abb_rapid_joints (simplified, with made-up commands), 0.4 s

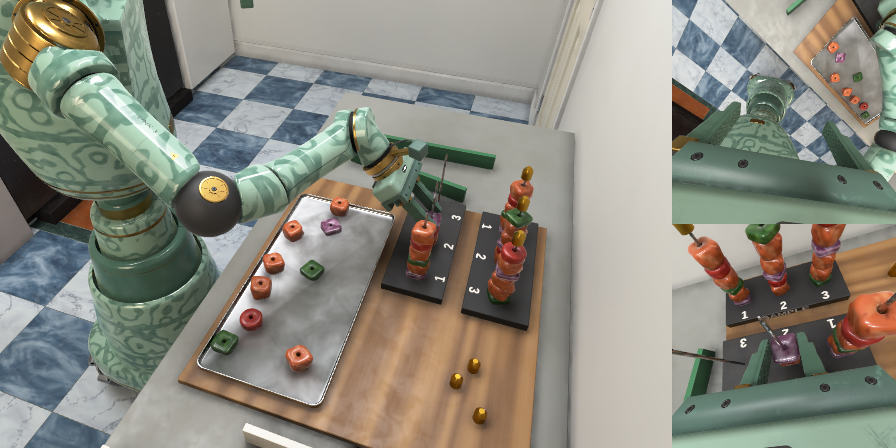R joints 55 43 -58 89 44 -89 -80, 628 -349 916, 62 -35 -71, -50 -87 -1, 35. L joints 132 1 -87 88 164 -115 127, 342 -67 1237, 0 0 -100, 0 -100 0, 110. Torso joints 346. Base. Camera 340 -984 1539, 12 71 -69, 98 -17 0
T_ROB_R: MoveAbsJ [55.3,42.6,-58.4,89.2,44.4,-88.8,-79.8], v10, fine, tool0;
T_ROB_R: g_MoveTo 34.8;
T_ROB_L: MoveAbsJ [132.2,1.2,-87.4,88.1,163.9,-115.0,127.2], v10, fine, tool0;
T_ROB_L: g_MoveTo 110.0;
Set_torso [346.1];
Set_base [0.0,0.0,0.0];

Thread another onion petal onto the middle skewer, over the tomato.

T_ROB_R: MoveAbsJ [54.8,42.4,-58.8,88.5,43.4,-87.7,-79.7], v30, fine, tool0;
T_ROB_R: g_MoveTo 33.3;
Set_base [0.1,0.1,0.0];
